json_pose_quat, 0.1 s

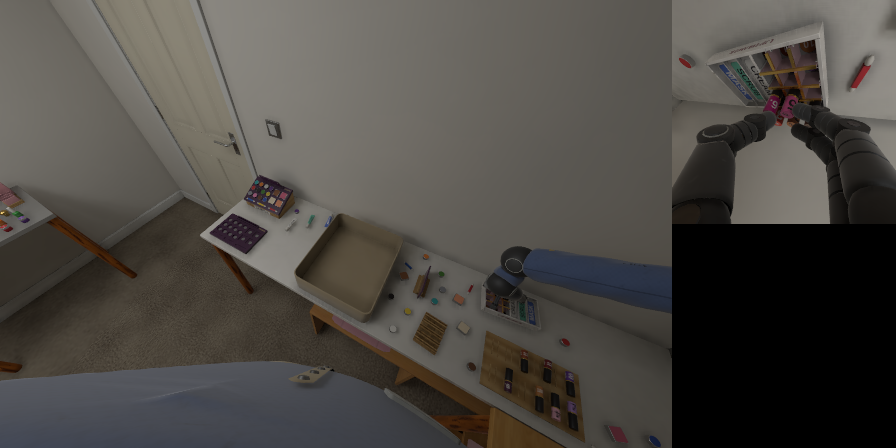R 708 -495 107, 43 -48 -76, 48 84 -26, 20, tips 0 -22 177, 15 20 178, -15 21 178. Base. Camera 131 17 967, 61 22 -76, 33 -95 -1
{"arm": {"position": [0.708, -0.495, 0.107], "rotation": [0.279, 0.199, 0.918, -0.201], "gripper": 0.020, "thumb": [0.000, -0.022, 0.177], "index": [0.015, 0.020, 0.178], "middle": [-0.015, 0.021, 0.178]}, "base": [0.000, 0.000, 0.000]}

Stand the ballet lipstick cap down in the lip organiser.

{"arm": {"position": [0.705, -0.496, 0.110], "rotation": [0.282, 0.207, 0.916, -0.198], "thumb": [0.000, -0.021, 0.177], "index": [0.015, 0.021, 0.178]}}
